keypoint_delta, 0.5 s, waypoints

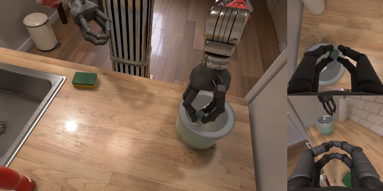R -121 400 523, 61 46 -64, -73 0 -69, 0, tips 18 -8 143, 18 2 143, -18 5 142, -18 -5 142. L 167 441 258, -5 93 -37, -99 0 13, 10, tips 18 14 146, 18 -12 146, -18 -11 146, -18 13 146. Camera 632, 2 81 59, 100 -3 0

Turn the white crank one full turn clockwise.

R500500501t500497502i500503502m500503502r500497502 L485500529505500497496500498t500500500i500500500m500499500r500500500
